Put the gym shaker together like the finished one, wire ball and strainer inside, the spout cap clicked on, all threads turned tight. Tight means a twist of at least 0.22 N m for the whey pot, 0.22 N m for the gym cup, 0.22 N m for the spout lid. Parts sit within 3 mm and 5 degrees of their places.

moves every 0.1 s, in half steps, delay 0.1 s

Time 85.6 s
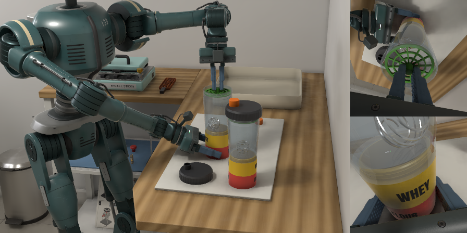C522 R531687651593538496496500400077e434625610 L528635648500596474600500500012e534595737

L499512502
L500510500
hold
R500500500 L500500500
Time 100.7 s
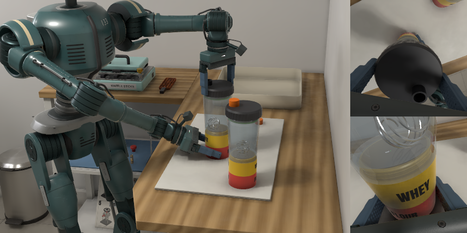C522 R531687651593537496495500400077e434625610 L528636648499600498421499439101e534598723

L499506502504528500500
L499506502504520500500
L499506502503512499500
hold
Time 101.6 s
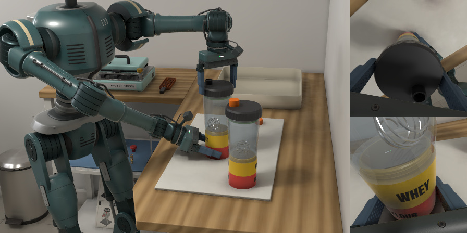C522 R531687651593538496496500400077e434625610 L528636648499600499411498453108e534598723

hold
hold
L500488500503502499500
L500476500503504499500e499478497
L500458500e498462499
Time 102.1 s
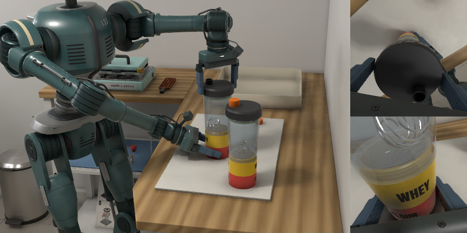C522 R531687651593538496496500400077e434625610 L528635649499600500411499454110e534598722

L500444504500500500500e496452498
L501430519500492500500e495446513
L501426539500482500460e494440533
L501456569500478500460e496464566
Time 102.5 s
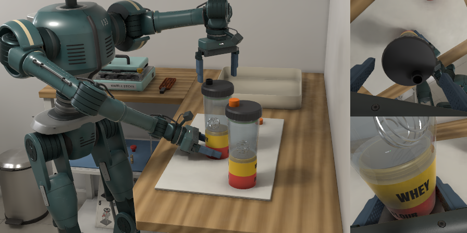C522 R531687651593538496496500400077e434625610 L528624650500600500411500454110e533588723

L502500592500476500460e498500588
L505538600502478501460e496526600
L504554598502478501460e489532599
L508562591502478501464
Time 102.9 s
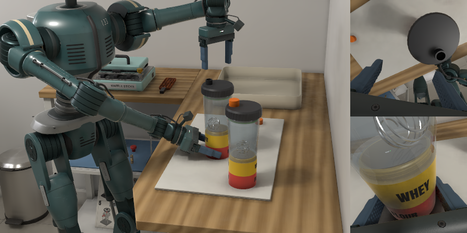C522 R531687651593538496496500400077e434625610 L529621667500600500420500440082e532586740

L516564588500476500500
L528566583500476500500
L535568578501478498500
L546570570503478499500
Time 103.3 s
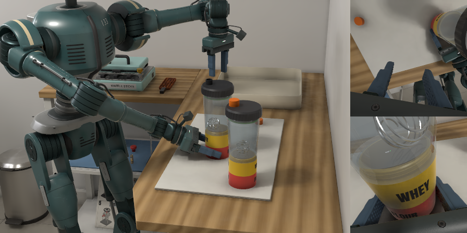C522 R531687651593538496496500400077e434625610 L532635685500600500431500427046e528593759

L554568564502478501500
L566566554500478500500
L572566548500478500500
L577564542501476498500
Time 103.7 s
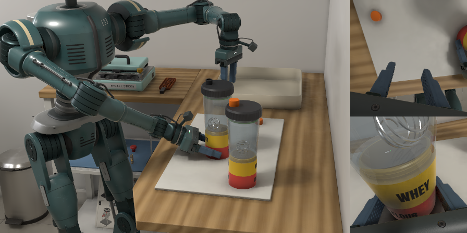C522 R531687651593538496496500400077e434625610 L544649699500600501444500417046e522598771

L581564535501476498500
L580568532501478498500
L577572530500478500500
L567574527500478500500
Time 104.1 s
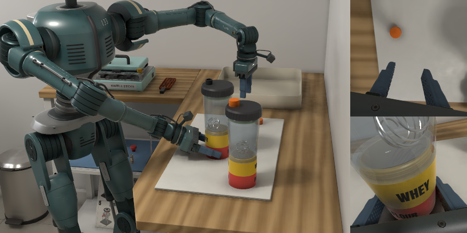C522 R531687651593538496496500400077e434625610 L560663707500600501458501409046e522600771

L555576521499480497500
L536562513499484497500
L518544505501490498500e508504486
L504522500e505498491
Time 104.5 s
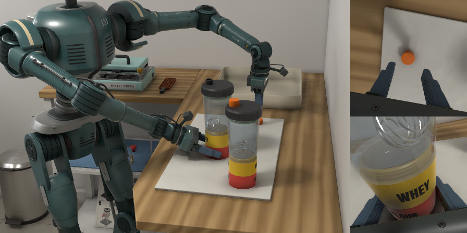C522 R531687651593538496496500400077e434625610 L572678712500600501471501404046e524603766

L501508498
hold
hold
L500512500498498499500
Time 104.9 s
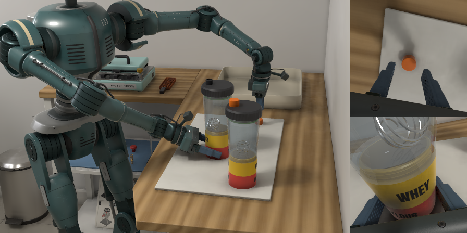C522 R531687651593538496496500400077e434625610 L572681712500600502473502404046e525602765

L500526500
L500538500497498501500
L499542497497498501500
L500534500
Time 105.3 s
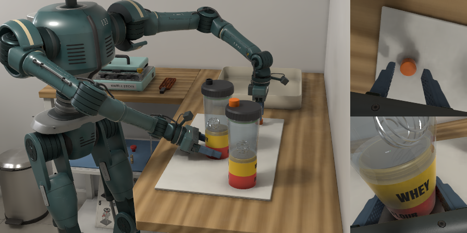C522 R531687651593538496496500400077e434625610 L573687712500600500474500403046e525604764

L500522500
L500510500
L500504500500498500500
L500500500
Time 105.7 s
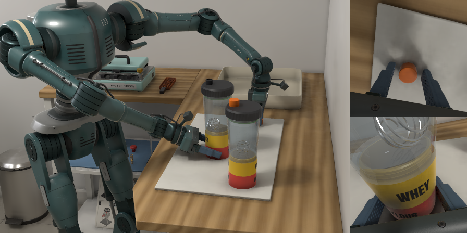C522 R531687651593538496496500400077e434625610 L572691711500600500475500403046e526605763

hold
L500498500500500500460
L500500500500500500460
L500500500500500500460
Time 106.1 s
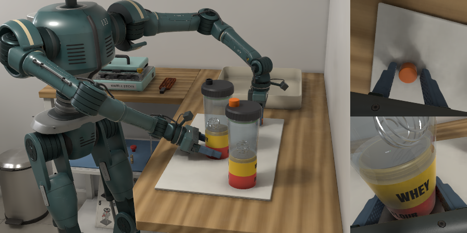C522 R531687651593538496496500400077e434625610 L572691712500600500476500403037e526605763

hold
hold
hold
L500494500500502500500
L498468499500508500500
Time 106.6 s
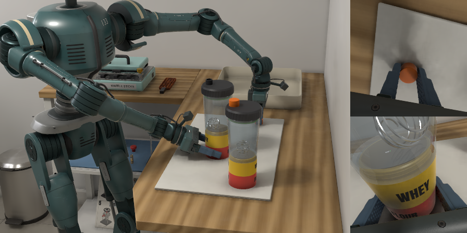C522 R531687651593538496496500400077e434625610 L572691711500600500476500403028e526605763

L496434498500516500500
L487402491500526500500
L475384484500534500500
L458382473500538500500
